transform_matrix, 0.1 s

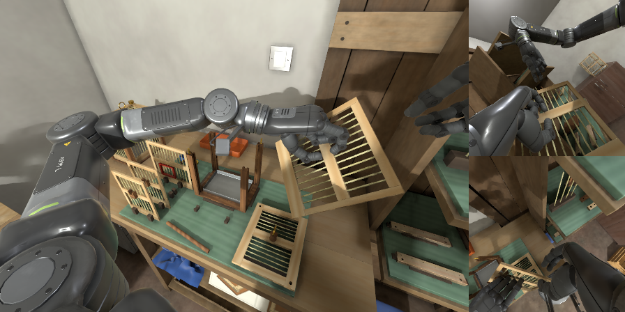R 423 -3 1291, -15 63 -76, 57 -57 -59, 24, tips 15 27 124, 23 66 125, 6 66 125, -10 40 66, -21 39 60. L 414 92 1182, 32 -64 -70, -16 69 -70, 7, tips 18 -33 106, 18 -64 108, 6 -45 63, -10 -43 56, -22 -42 51. Base. Head 37 37. Camera 74 54 1418, 62 48 -62, 61 -79 -2
right matrix: 0.809 0.569 -0.150 0.423 0.520 -0.573 0.634 -0.003 0.275 -0.591 -0.759 1.291; gripper: 0.024; thumb: 0.015 0.027 0.124; index: 0.023 0.066 0.125; middle: 0.006 0.066 0.125; ring: -0.010 0.040 0.066; little: -0.021 0.039 0.060
left matrix: -0.933 -0.164 0.319 0.414 -0.340 0.692 -0.637 0.092 -0.116 -0.703 -0.702 1.182; gripper: 0.007; thumb: 0.018 -0.033 0.106; index: 0.018 -0.064 0.108; middle: 0.006 -0.045 0.063; ring: -0.010 -0.043 0.056; little: -0.022 -0.042 0.051
base: 0.000 0.000 0.000
head: 0.652 0.647

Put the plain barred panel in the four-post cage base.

right matrix: 0.809 0.568 -0.150 0.423 0.520 -0.573 0.634 -0.003 0.274 -0.591 -0.759 1.290; little: -0.022 0.039 0.060
left matrix: -0.940 -0.142 0.309 0.411 -0.318 0.691 -0.649 0.087 -0.121 -0.709 -0.695 1.182; gripper: 0.000; thumb: 0.018 -0.040 0.102; index: 0.019 -0.057 0.105; ring: -0.011 -0.043 0.056; little: -0.021 -0.041 0.052
